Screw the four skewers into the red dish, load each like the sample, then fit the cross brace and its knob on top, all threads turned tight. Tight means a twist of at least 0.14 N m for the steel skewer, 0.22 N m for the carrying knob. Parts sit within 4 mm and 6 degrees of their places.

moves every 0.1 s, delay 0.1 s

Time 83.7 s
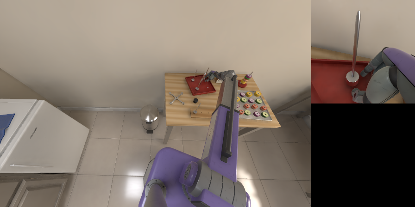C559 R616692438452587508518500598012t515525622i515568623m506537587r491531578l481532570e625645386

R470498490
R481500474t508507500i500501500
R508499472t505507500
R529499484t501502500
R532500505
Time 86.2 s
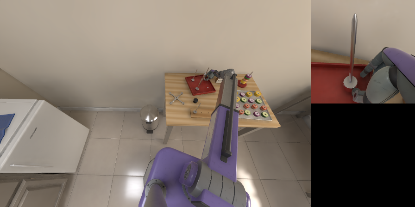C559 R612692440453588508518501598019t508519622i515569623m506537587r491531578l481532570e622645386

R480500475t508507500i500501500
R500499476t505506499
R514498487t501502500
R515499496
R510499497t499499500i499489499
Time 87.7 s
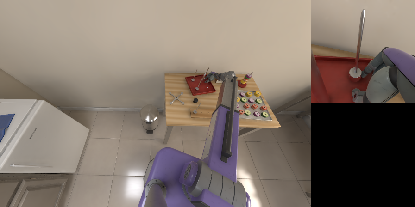C559 R616692436452588509518500598007t515525622i517557621m506537587r491531578l481532570e626645382

R474499518i499506501
R470498494i498513502
R478500476t507507500i498513502
R504500472t505508499
R526499480t502502500
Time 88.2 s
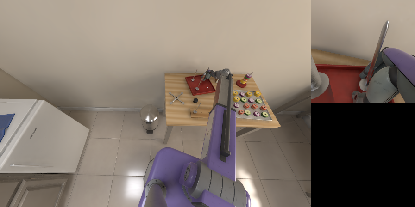C559 R608692434453588509518500598016t515525622i515575623m506537587r491531578l481532570e619645379

R532499501t500501500
R523499521t499499500i500487500
R496498527
R474499518i500499500
R469498494
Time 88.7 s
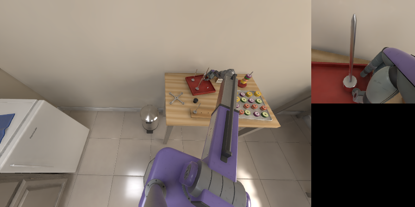C559 R614692440452588508518501598015t510522622i515569623m506537587r491531578l481532570e623645386

R477501476t508506500
R503500471501501500500t507508500i500501500
R526499480t502502500
R532499501
R523499521t499500500i499486499
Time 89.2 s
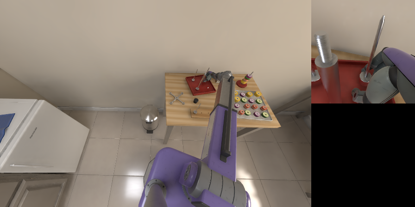C559 R614692433453588509518500598015t516525622i515575623m506537587r491531578l481532570e624645379

R497498527t499500500
R474499518i500499500
R470499494
R476501476t510503501
R498501473t515504501
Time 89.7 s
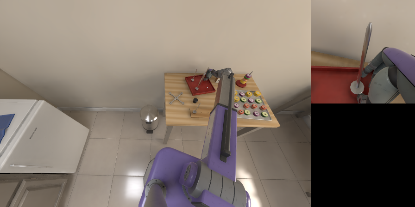C559 R609692438453588509518500598015t509523622i515570623m506537587r491531578l481532570e618645383

R524499480t504502500
R532499501t500501500
R524499520t498500500i500487500
R502498524
R486499513i500499500
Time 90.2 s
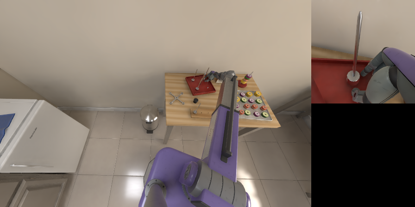C559 R616692439452587509518500598012t515525622i515569623m506537587r491531578l481532570e626645385

R484498502
R490499499
Rt509501501i500501500
Rt512501501
R495500500t513501501
R495500498t515501501
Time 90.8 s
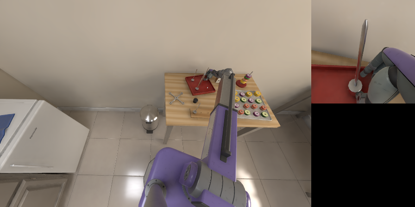C559 R613692440453588509518500598014t507524621i515570623m506537587r491531578l481532570e623645385

R493500492t516502501
R493501489t511500501i500495500
R494500491t506501500i501493499
Rt497501499
Rt497503499i500497499
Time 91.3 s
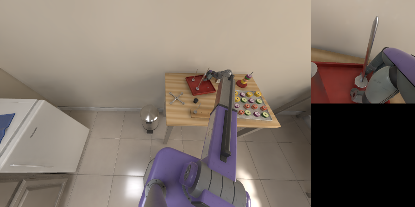C559 R611692437453588509518500598012t517524622i516567623m506537587r491531578l481532570e622645382

Rt500515496i502485497m500499497r500499497l501500499
Rt503529489i505470490m500498496r500499496l502499496
Rt505538480i508457480m500498496r500499496
Rt505536481m500498496r500499496l502500496
R501498498500502500500m500498496r500499496l502500496
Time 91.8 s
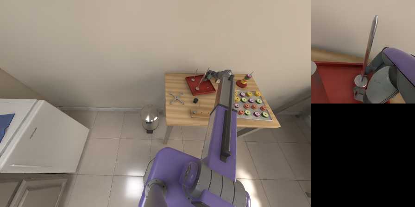C559 R611693436453588509518500598004t515530621i516565623m506534583r491530574l483531566e622645382

R501498497500508500500m500498496r500499496l501500496
R500498497500513500500m500499496r500499496l501499496
R500498497501515500500m500499496r500499496l500499496
R501498497501516500500m500499496r500499496l500500496
R501498497501516500500m500499496r500499496
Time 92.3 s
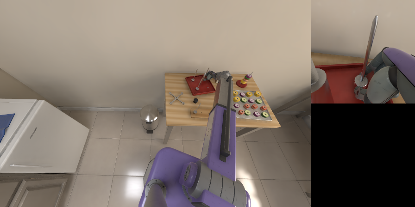C559 R611693436455587519539500592003t512531620i517566623m507532576r492528568l483531559e616645378

R501498497500514500500t508534482i507458480m500499496r500500496
hold
R501498498501504500500t510534482m500500497r500500497l501500499
hold
hold
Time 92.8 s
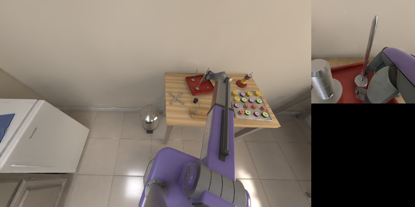C559 R611693436457587523547500588002t512531620i517566623m507532572r492528565l483531556e612645376

R501498498500506500500t510534482m500501498r500501498
R501498498500510500500
R501498498500509499500
hold
Rt511535481
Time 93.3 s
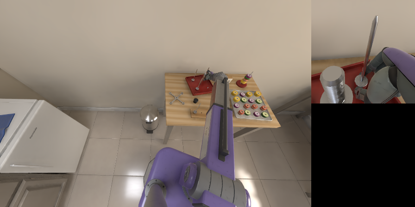C559 R611693436459588526555501584003t513531620i517566623m507533570r492529564l483531556e609645376

R502498498501501500500
hold
hold
R502498497501506500500
R501498497501510500500
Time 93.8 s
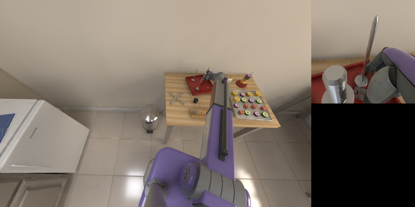C559 R611693436460587527556500583003t514531620i517566623m507533570r492529564l483531556e608645375

hold
R501498498500504500500t511535482
hold
hold
hold
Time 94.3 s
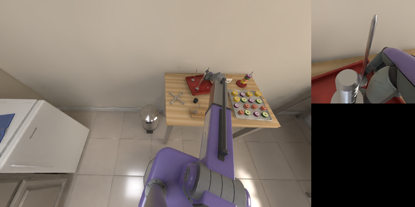C559 R611693436462587530562500579003t516530621i517565623m507533570r492529564l483531556e606645374

R501497498t505519493i502477494r500500499
Rt499500500i500501500r500499500
R501496498t499499500r499500500
R501496498500501500500i501501500r500501500
R501496498t499500500r500501499
R501495498t499500500i500500499r500500499
R502488497500499500500t500496499i500504500m500500501r500499500l500500501
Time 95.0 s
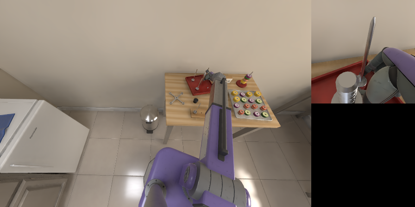C559 R611692436462587530563500578008t515528621i517569623m507533570r492529565l484531556e606644374

R504479493500498500500t500491500i499508500m500502505r499501506l499500505
R503472481500494500500t500492500i499508500m500502509r499501507l500499507
R500472468500489500500t500496501i499504500m500502509l499501507
R494477456500484500500t500499501i499499500m500502508r500501503l500501504
R488484449500481500500m500501505r500501503l500500503
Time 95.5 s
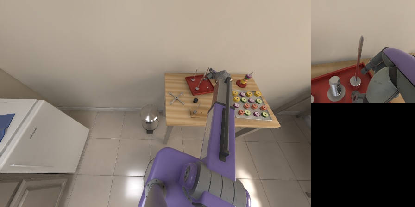C559 R611681425459588525552500585021t515520622i516577623m507535580r491530572l482531564e609635365

R484491448500480500500m500501503r500501503l500501503
R483495450500479500500m500501503r500501503
R483499454500479501500r500501503l500501502
R482501455500479501500m500501502l500501505
R482502457500479501500m500500502
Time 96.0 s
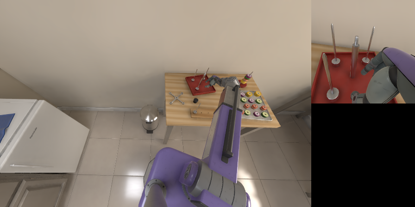C559 R604679403453588512524499597020t515520622i515575623m507536584r492531577l482532567e611633347

R481503457499479501500
R481505457499479500500
R480506456499479500500m500500501
R479507456500479500500
R479508455499479501500
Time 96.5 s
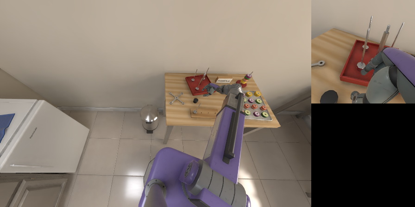C559 R593681380453588494486499599020t515520622i515575623m507536586r492532578l482532570e611635335

R477509453499479501500
R476510452499479501500
R477511455500482500500
R480511460499485500500
R484510469499490500500
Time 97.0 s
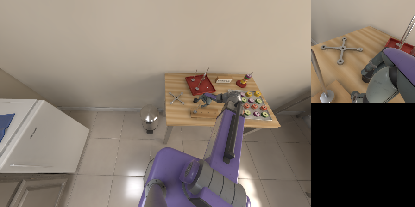C559 R583685360456588481459499591020t515520622i515575623m507536587r492532578l482532570e606638324

R488508479499493500500
R494505488
hold
hold
hold
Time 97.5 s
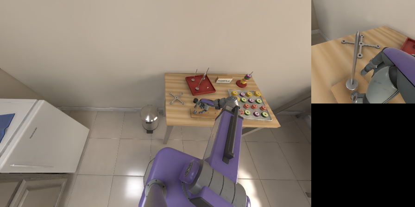C559 R580688352458588477451500587020t515520622i515575623m507536587r492532578l482532570e603640321

R496505497
R493510494t500502500i500499500
R491513493
R493511494t501508498i501492499m500500499r500499498l500500499
R496506496t500501500i500499500m499500500r500499500l500500501
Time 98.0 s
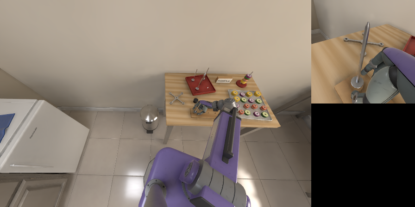C559 R577693350458588476451500587016t515523622i516573623m507536586r492532578l482532570e601643319

Rt500501500i500499500l500500501
R500499499t500508498i500492499m500499498r500499498l501500499
Rt499500500i499501500m500500501r500500499l501500500
Rt499502500i499500500
Rt500502500i500499500m500500501
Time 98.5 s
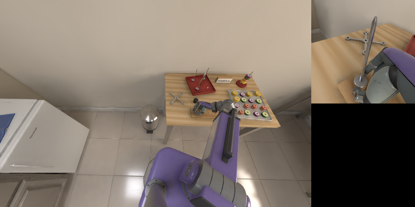C559 R576693350458588476451500587011t515526621i515570623m506536587r492531578l482532570e601644319

Rt502512497i502488498m500499497r500499497l501500498
Rt502521493i503479495m500498496r500499496l501499496
Rt502521492i503479494m500498496r500499496l502499496
Ri503479494m500498496r500499496l502499496
Rm500498496r500499496l501500496
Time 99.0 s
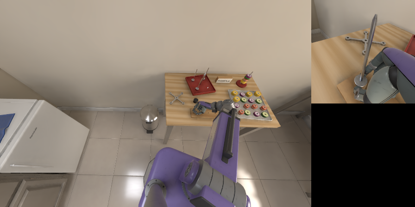C559 R576693350458588476451500587004t515531620i516566622m506534582r492530574l483531565e601644319

Rm500499496r500499496l501499496
Rt503519493m501499496r500499496l501499496
Rm501499496r500499496l501500497
R500498500m500499496r500499496
R501490500m500499496r500499496l500501498
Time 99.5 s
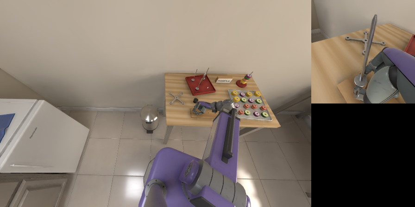C559 R576693350458588476451500587003t515531621i516566622m507532576r492528568l484530559e601644319

R502480502
R509474512m500500497r500500497l500500498
R517474525500501501500
R526479538500503501500
R530484544500504501500m500501498r500501498
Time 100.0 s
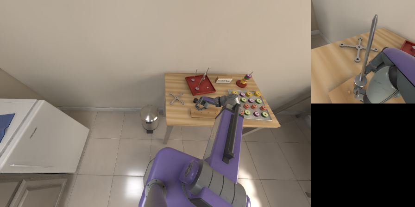C559 R582683358457587477453500588003t515531621i516566622m507532572r492528566l483530557e606636326

R532488548500504500500
R532490548500504500500
R532493549501505500500
R532495548501505500500
R533498548501505500500
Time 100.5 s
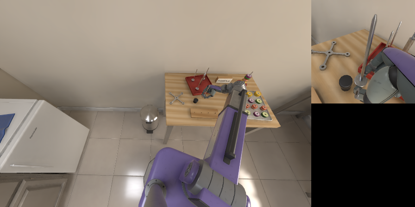C559 R599679385455587480460500592004t515531621i516566622m507533570r492529565l483531556e620633348

R533499548501505499500
R532502548500505499500t504520492m500500499r499500498
R531505547500504500500
R527511541501503500500
R522515532501503500500
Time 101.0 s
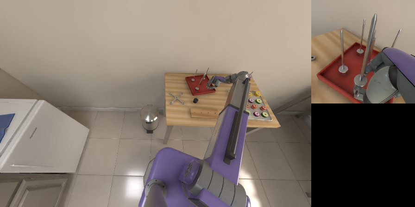C559 R614682408454587483465500594004t516531621i516566622m507533570r492528564l483530556e634635369

R513518519
R506517508
R501511501
hold
hold
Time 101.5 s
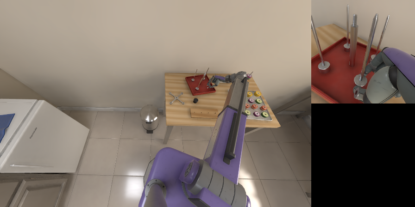C559 R616688411454587484467500594004t516531621i516566622m507533570r492528564l483530556e638642374

hold
hold
hold
R501499499
R501500498
R501502498
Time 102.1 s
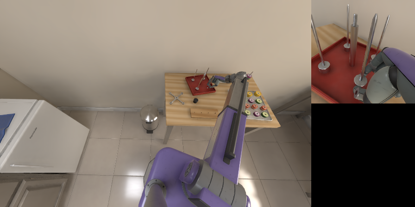C559 R616688411454587484467500594004t516531621i516566622m507533570r492528564l483530556e638642374

R500503499
R500503499
R500503499
R500503499
R500504499
